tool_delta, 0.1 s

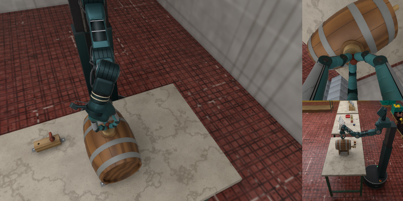R -130 682 443, 8 99 7, 56 -10 82, 8, tips 0 -10 151, 11 6 151, -13 7 151. Base. Camera 1015, 4 76 64, 100 -6 0

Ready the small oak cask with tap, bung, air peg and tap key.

R500499509499501500526t499529479i463481466m537478465
